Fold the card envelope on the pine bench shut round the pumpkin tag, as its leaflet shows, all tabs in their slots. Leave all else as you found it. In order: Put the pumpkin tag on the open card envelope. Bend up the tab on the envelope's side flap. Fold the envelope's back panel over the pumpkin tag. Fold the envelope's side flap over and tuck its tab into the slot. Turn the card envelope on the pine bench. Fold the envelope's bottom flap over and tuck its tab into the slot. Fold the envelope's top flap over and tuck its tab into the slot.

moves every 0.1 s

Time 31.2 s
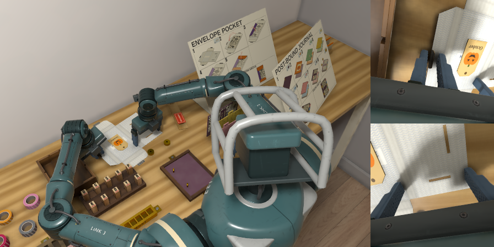C546 R461752472490599510570500571102e540682464 L419749448512594531570470565017e418701357

hold
hold
hold
hold
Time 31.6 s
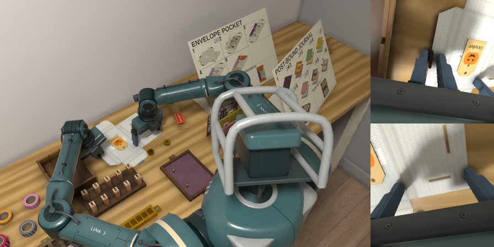C546 R461752472490599510570500571102e540682464 L419749448512594531570470565017e417701357

hold
L502502503500500500497
L504501505
L504497505
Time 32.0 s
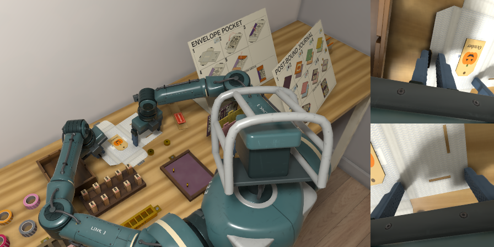C546 R461752472490599510570500571102e540682464 L420749449512594531570470565015e418701357

L504493505
L506491507
L508490509499500500500
L510492512498500501500
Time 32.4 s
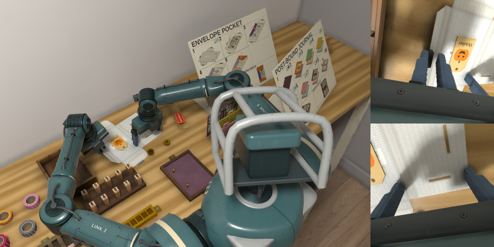C546 R461752472490599510570500571102e540682464 L422744451511595530569471566015e418699359

L511497513498501502500
L508503509497500503500
L504508506495499504500e506494512
L499513501492498507500
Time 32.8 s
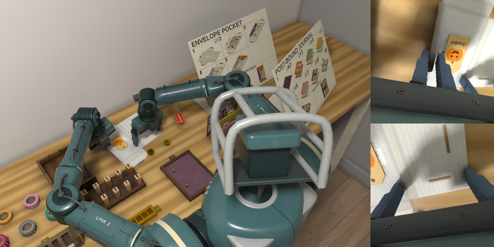C546 R461752472490599510570500571102e540683464 L425746454505597524571480568014e421697365

L496515498489498511500
L495511497487498512500
L496507497486498512500
L497506498486497513500
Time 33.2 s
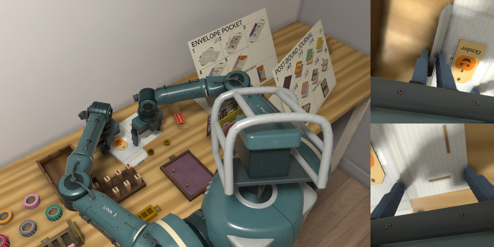C546 R461752472490599510570500571102e540683464 L424749453486599506570506572015e426694374

L497508498487497513500
L497508499489498511500
R500511500 L498507500491498508500
R500506500 L497505499497499502500
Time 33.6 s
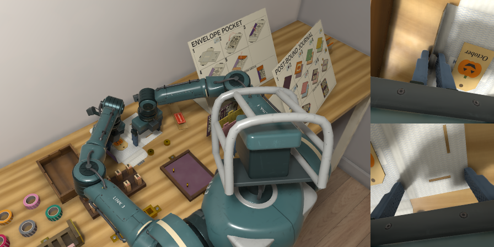C546 R461752472490599510570500571102e540683464 L424750453472596491565526571014e434693382

R501501500 L496503498503501496500
R501498500 L495501497508502492500
R500495500 L495499497510501491500
R499495499 L498499498507501493500
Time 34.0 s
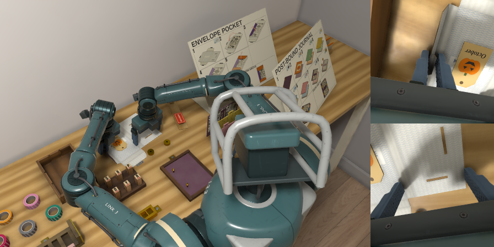C546 R461751472491599510570500571102e540682464 L422749452483598503568510572014e428694376

R500498500
hold
hold
hold
hold
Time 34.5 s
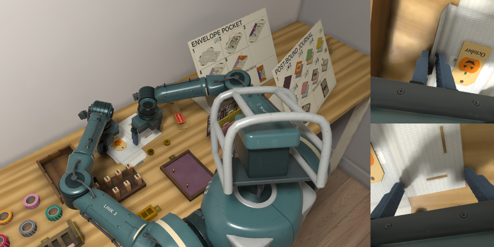C546 R461751472491599510570500571102e540682464 L422749452484599504569509572014e427694374

L500500499e500495501
Le500495500
L500500499
hold
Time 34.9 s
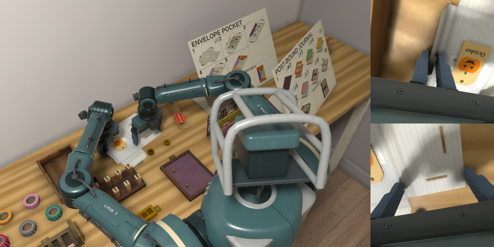C546 R461751472491599510570500571102e540682464 L422749451484599503569509572014e427693374

hold
hold
hold
R498495507500500500460 L500500500500500500540
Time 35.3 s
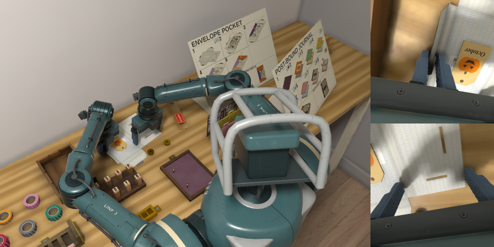C546 R461750472491599510570500571102e540682464 L422749451484599503569509572014e427693374

R496490516499500499460 L499499500501500499540
R494490528498501498460 L498498499502501498540
R495495537498501498460 L497498499503501498540
R503498540498501499460 L497498499503501498500
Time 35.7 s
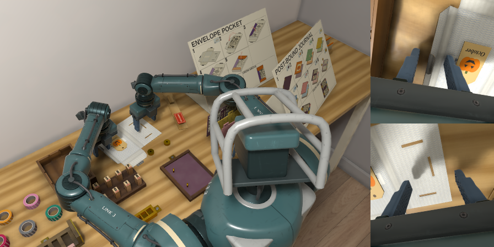C546 R460747485493600507571500571068e536685462 L421748451487599507570504571047e426693372

R512501539499500499465 L498498498502501498500
R517504533 L498501498501501498500
R517508523 L499505499
R511510513e508502506 L500506500
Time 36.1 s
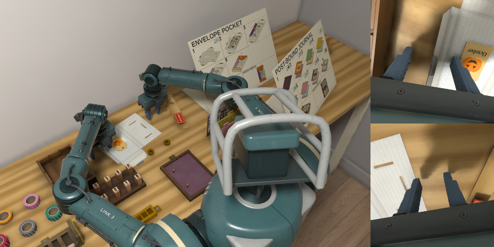C546 R467749498494600506571500571038e539688464 L421749450489599508571502571065e424694370

R506512506e502502503 L500505500
R502510501 L500507500
R500508500 L500509500
L500508500
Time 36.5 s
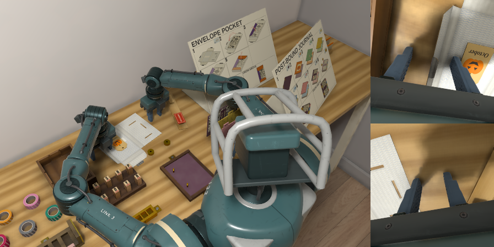C546 R468753498494600506571500571038e540689465 L421751450489599509571501571064e424695370

R499502500
hold
hold
R495502499
R492501498
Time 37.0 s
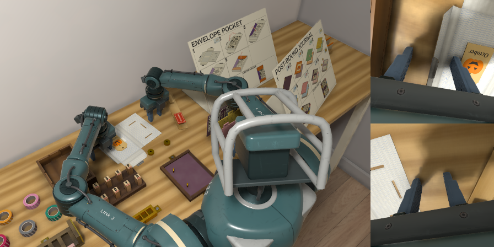C546 R467753498494600506571500571037e539689465 L421751450490599510571501571064e424695370

R489501495
R490501493
R493498495
R495496496
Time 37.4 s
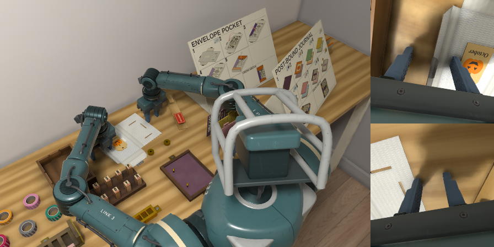C546 R465752497495600507571499570036e536690463 L421751450490599509571501571064e424695370

R500497501
R505500506
R505503506
R501505502
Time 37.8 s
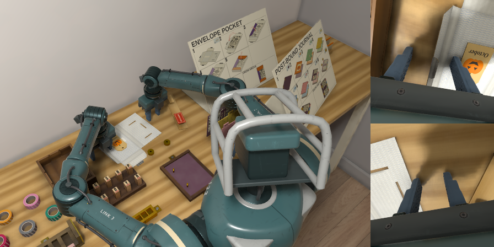C546 R466752498494600506571500571038e538690464 L421751450490599510571501571064e424695370

R495504496
R492501493
R494497495499500500500
R496492497498500501500
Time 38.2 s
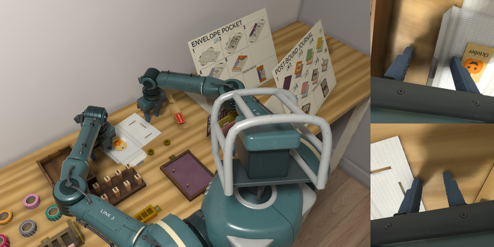C546 R465752497494600506571500571036e536690463 L421751450490599509571501571064e424695370

R497493497
hold
hold
R496492497
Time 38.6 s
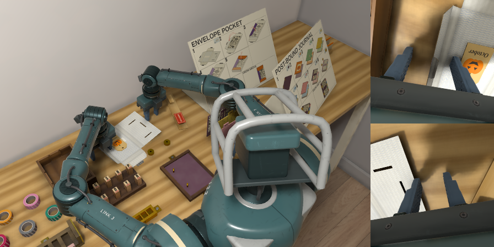C546 R465750497493600505571501570037e536689463 L421751450490599509571501571064e424695370

R494483495
R491476492
R489474489499500501500
R486477484495499505500e498487496
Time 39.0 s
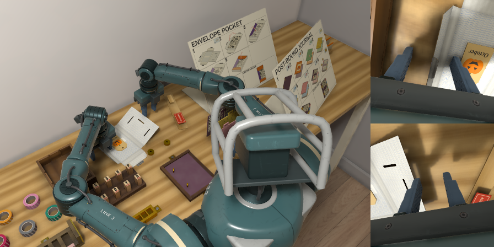C546 R462741495493600505571501570037e535685461 L421751450490599509571501571064e424695370

R485482478491499509500
R485490473488498511500
R485497471487498512500
R488505476488498511500
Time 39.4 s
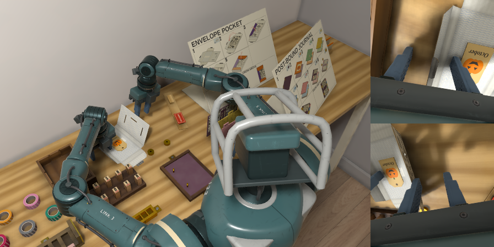C546 R456735484478597490567523570037e538684464 L421751450490599510571501571064e424695370

R491511481490499509500
R494521489494499506500
R496529496
R497529500499500500500
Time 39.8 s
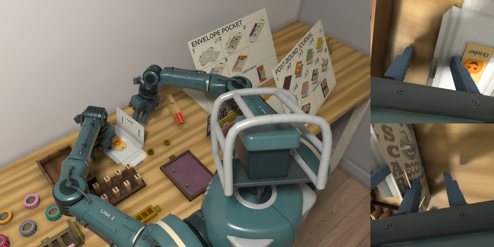C546 R453744478469593481564536568037e542691466 L421751450490599510571501571064e424695370

R496523502
R496514503
R496506502
R493498500501500500500
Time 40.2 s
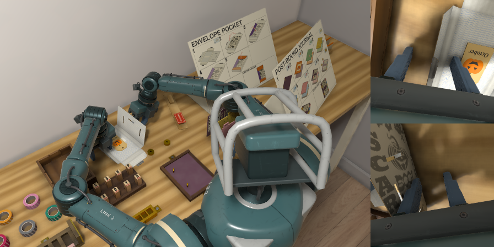C546 R452750479469593480564536568037e539695465 L421751450490599510571501571064e424695370

R490494497501500499500
R487493493e485494490
R485495491499500501500e486494490
R482494488e484497488
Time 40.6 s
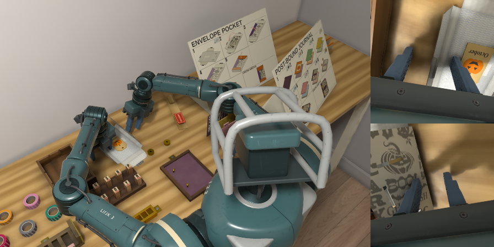C546 R447747476469593480564536568037e534692461 L421751450490599510571501571064e424695370

R481494487499500501500
R487496491499500501500
R496500498
hold
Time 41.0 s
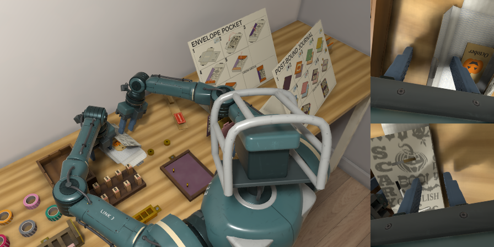C546 R441745473468592479563537568038e529693458 L421751450490599510571501571064e424695370

hold
hold
hold
R499502501
R499502502
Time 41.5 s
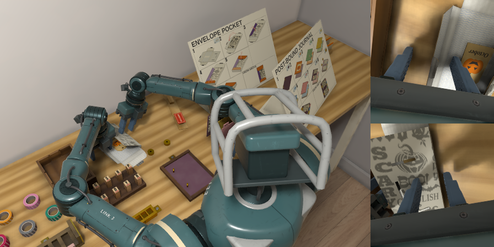C546 R441745473468592479563537568038e529693458 L421751450490599510571501571064e424695370

hold
hold
hold
L500500499499499501500
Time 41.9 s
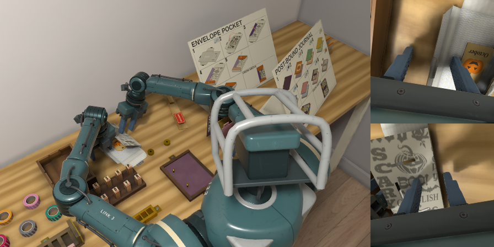C546 R441745473468592479563537568038e529693458 L421751450490599509571501571064e424695370

L499494498
L494492493
L489495488
L490506490
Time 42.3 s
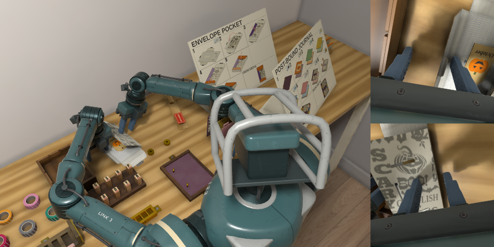C546 R441746473468592479563537568038e529693458 L417749447489599509570502571065e422694367

L496514496
R500501500 L500512500
hold
hold
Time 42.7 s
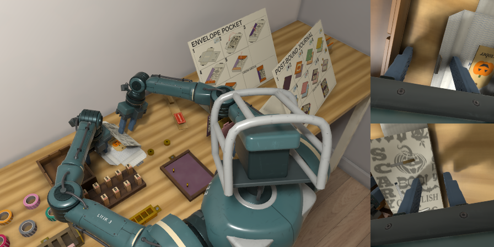C546 R441746473468592479563537568038e529693458 L417751447489599510570501571064e422695366

hold
R500504500
R501507499
R501511499
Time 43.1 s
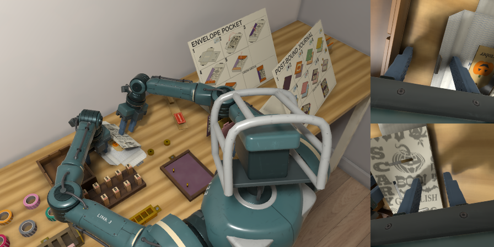C546 R442747472468592479563537568038e529693458 L417751447489599510570501571064e422695366

R499512499
R496508497
R494502495
R492500493
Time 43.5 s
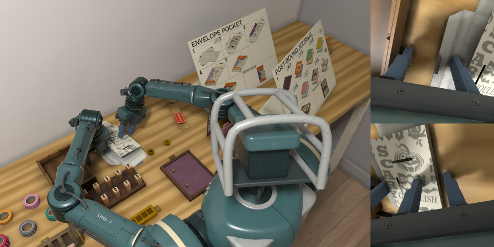C546 R440750471468592480563537568037e529695457 L417751447489599510570501571064e422695366

R492501493
R494502495
R496502497
hold
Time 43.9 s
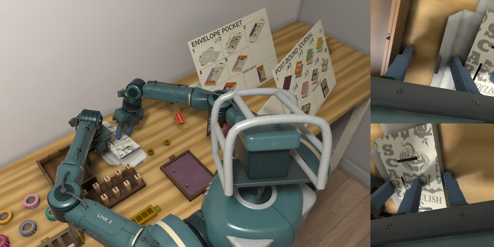C546 R438750469468593480563537568038e526695455 L417751447489599510570501571064e422695366

R499502500
R502502503
R505502506 L501506501
R504502506 L502499502
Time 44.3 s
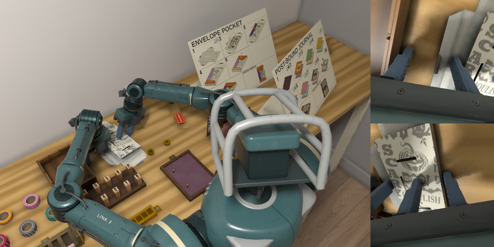C546 R439750470468592479563537568038e527695456 L417751447489599510570501571064e422695366

L504489504e504489507
Re500498500 L503474504e504482506
L500465500e502482502
L495472495e499487497
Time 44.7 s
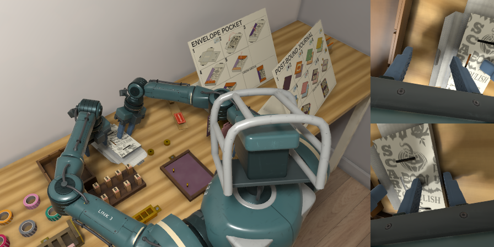C546 R440750471468592479563537568038e528695457 L418740447489599509570502571065e423689368

L491485490e496494493
L488494488
L488499488
L493501492
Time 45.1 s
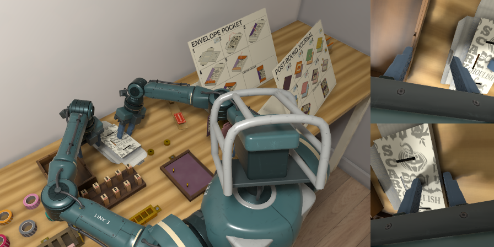C546 R440750471468592479563537568038e528695457 L413737442489599509570502571065e421688363

L498501498
hold
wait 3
R501500500
R501500499
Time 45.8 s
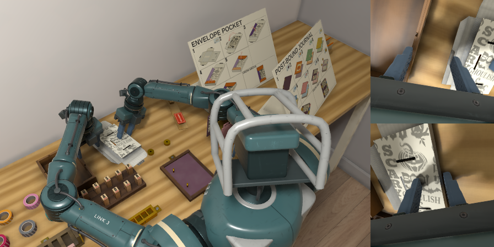C546 R440750471468592479563537568038e528695457 L413737442489599509570502571065e420688362

hold
hold
hold
L505500504501499499460
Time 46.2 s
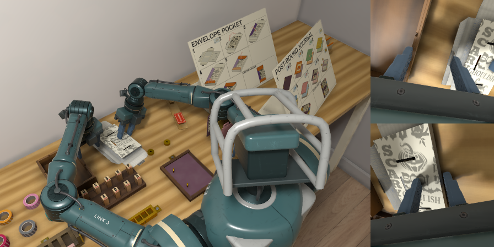C546 R440750470468592479563537568038e528695457 L413737442489599509570502571065e420688362

L510501507501498498460e502497505
L507502505501499498460
L502504501502500499466
L498508498502500499500
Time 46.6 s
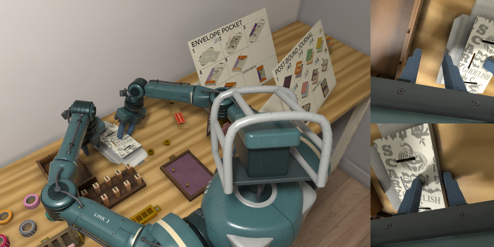C546 R440750470468592479563537568038e528694457 L415738444491599511569498572032e421688363

L498510498502500499500
L498515498502500498500
L499519499
L502518502
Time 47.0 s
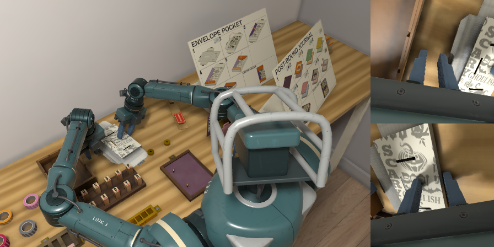C546 R440750470468592479563537568038e528694457 L415745443493599513569495572020e419692361

L505514505500501499500
L508507509502501498500
R500500500500499500500 L510504511503500498500
L509501510504500497500
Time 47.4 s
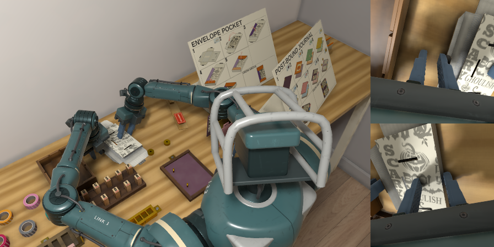C546 R440750471468592479563537568038e528694457 L418748447496599516569491572020e420694363

R499501498499498500500 L509499510505501495500
R499501498 L507497508507502494500
R499500498500499500500 L507496507508502493500
L507497508510502491500
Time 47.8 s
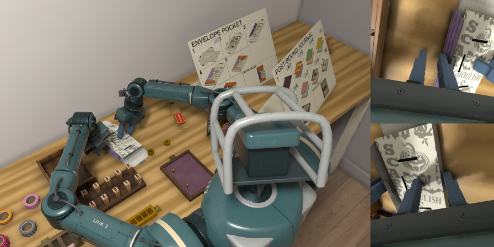C546 R440750470469592478562537569038e527694456 L422747451506596526570477568020e419696361

L506498508511502489500
L505500506511502489500
L504501505512502490500e495510486
L504503505512502490500
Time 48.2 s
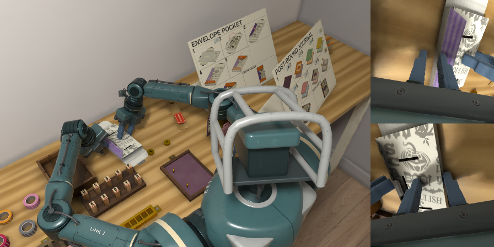C546 R440750470469592478562537569038e527694456 L424747453522588542566455560020e417701356

L503505504510502491500
L501503502506501494500
L500501501
hold
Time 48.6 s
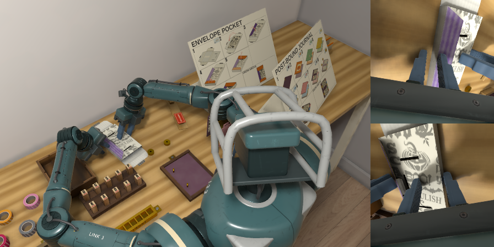C546 R440750470469592478562537569038e527694456 L424748454529583548563446555020e417705353

hold
hold
R503493504505501496500
R508487509510502491500
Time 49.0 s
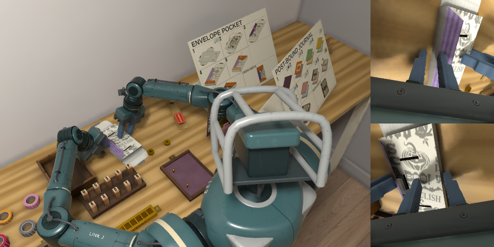C546 R441748471472595483564531571038e527693456 L424748454529583548563446555020e417705353

R514493514512502489500
R518503519513502488500
R520504522513502488500
R519503521511502489500
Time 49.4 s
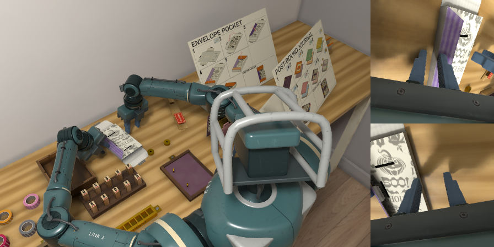C546 R449748479490599502569506572038e525689454 L424748454529583548563446555020e417705353

R513509513507501493500
R504514504
R497512497 L503500502
R493506493 L507499503
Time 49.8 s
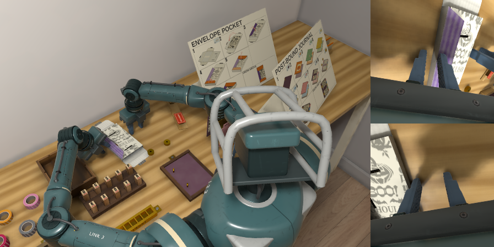C546 R450752480494600506570500572038e524691453 L425747455529583548563446555020e417705353

R493501492 L507499504499501500500
R494500493 L505500504
R496500495 L504500505
L505500505501500500500
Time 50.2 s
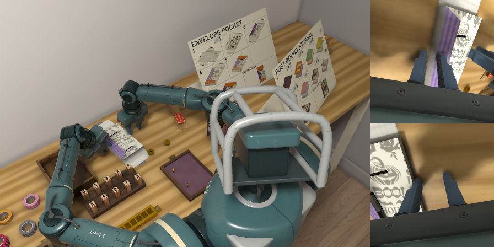C546 R448752479494600507570499571036e522691451 L427747455529584546564447556019e417705355

L505501505
hold
hold
L503501503
